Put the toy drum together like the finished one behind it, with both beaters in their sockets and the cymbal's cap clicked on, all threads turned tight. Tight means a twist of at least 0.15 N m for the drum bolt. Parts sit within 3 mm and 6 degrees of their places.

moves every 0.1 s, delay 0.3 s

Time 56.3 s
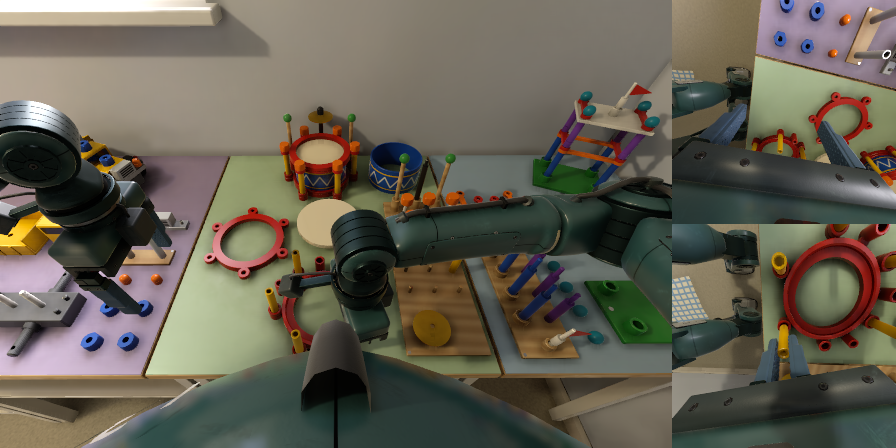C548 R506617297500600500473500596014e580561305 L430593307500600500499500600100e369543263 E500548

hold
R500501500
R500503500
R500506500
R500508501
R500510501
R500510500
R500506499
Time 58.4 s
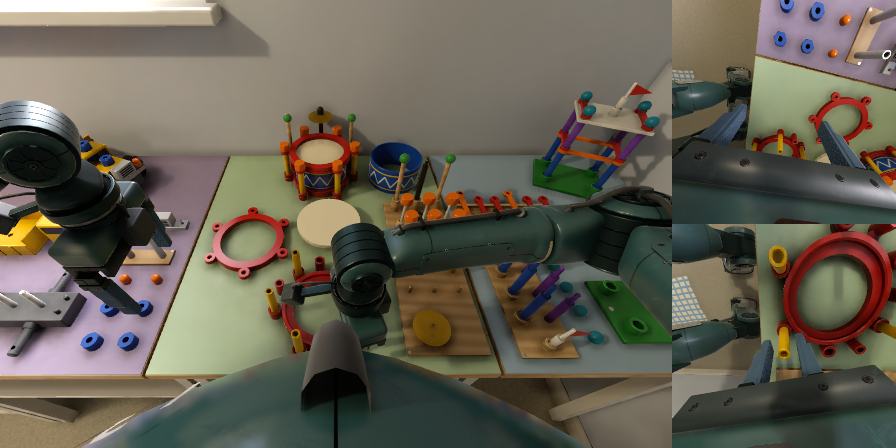C548 R506622297500600500473500596032e580563304 L430593307500600500499500600100e369543263 E500548

R522472516500518500500
R535483525500528500500
R542493531500534500500
R545499533500537500500
R546501533500538500500
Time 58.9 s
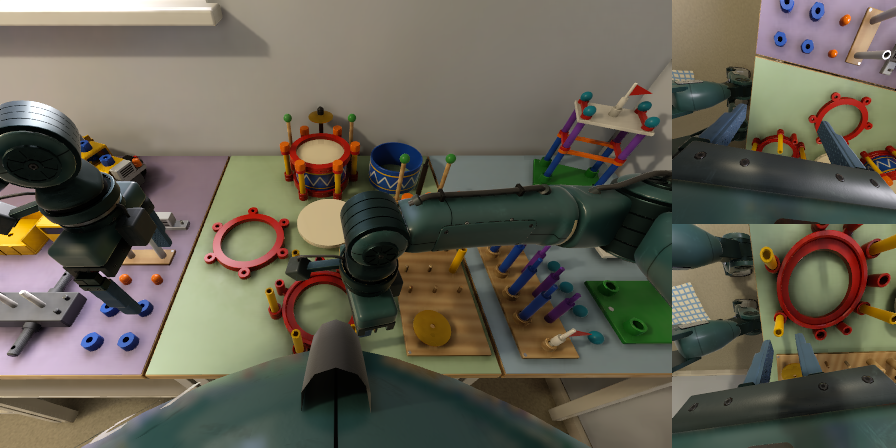C548 R512610302500600500490500600032e589557302 L430593307500600500499500600100e369543263 E500548

R546500533500537500500e531492479
R546500533500537500500
R546500533500537499500
R545501533500537499500
R543504531501536500500
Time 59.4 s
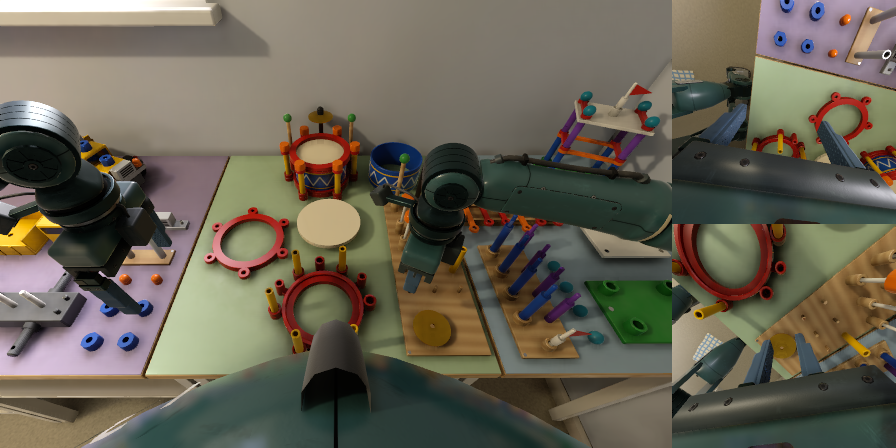C548 R533609318500600500550500587032e604554293 L430593306500600500499500600100e369543263 E500548

R540509528501533500500
R530511521500524499500
R514509511500511499500
R502505503
hold
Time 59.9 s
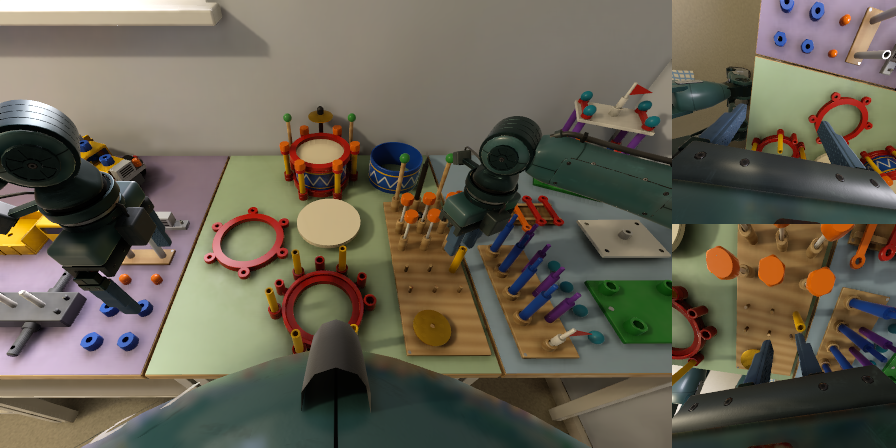C548 R557611335500600500593500536032e613553285 L430592307500600500499500600100e369543263 E500548

R500501499
hold
R500500500500500500500
R500500500
hold
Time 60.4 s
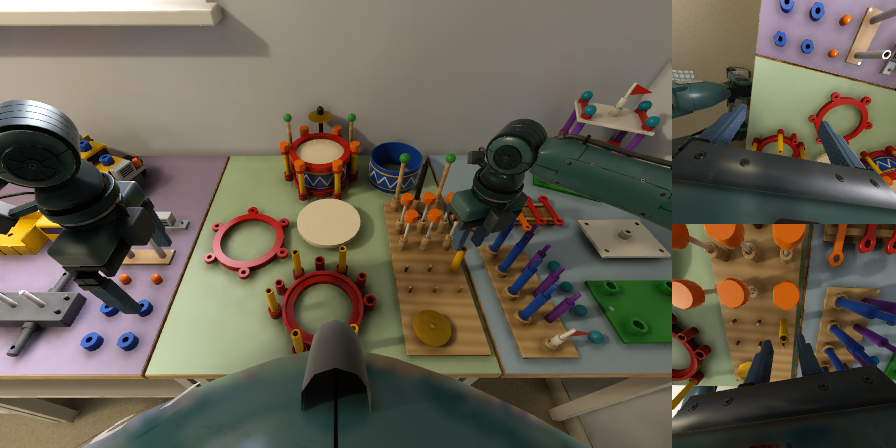C548 R561613337501600500596499527032e613554284 L430593307500600500499500600100e369543263 E500548

hold
R500510500
R500520500
R500523501500500501500
R499519500e498505500
R499511500e499500501
Re499500501
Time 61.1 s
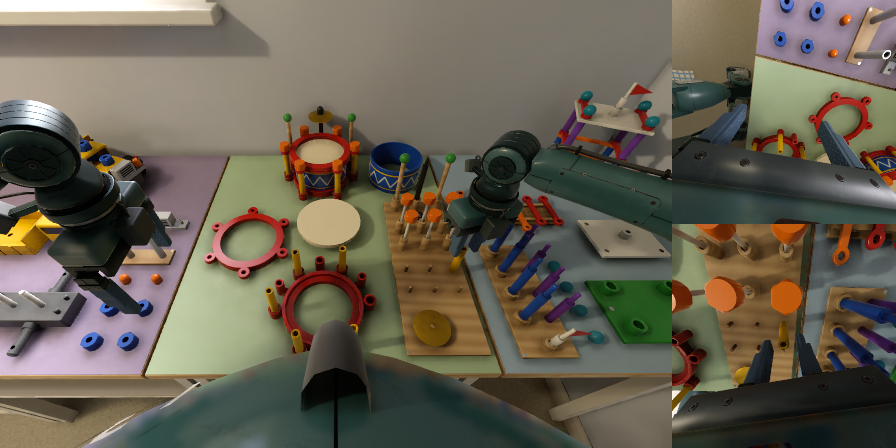C548 R561619337501600500596499527032e612555284 L430593306500600500499500600100e369543263 E500548

hold
hold
R500500500500500500476
hold
hold
